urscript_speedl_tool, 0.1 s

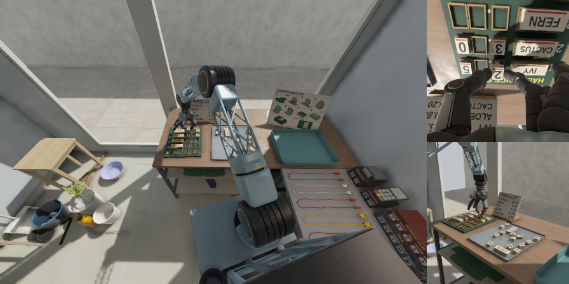R -206 841 823, -3 100 0, -100 -3 -3, 23, tips 0 -24 176, 30 114 165, 0 22 178, -30 114 165. Camera 908, 0 78 62, 100 0 0

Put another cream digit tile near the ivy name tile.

speedl(in_tool([-0.002, 0.004, 0.025, 0.02, 0.04, -0.06]), a=5)
rq_move(241)
set_thumb([0.000, 0.000, 0.000])
set_index([0.000, 0.000, 0.000])
set_middle([0.000, 0.000, 0.000])
set_ring([0.000, 0.000, 0.000])
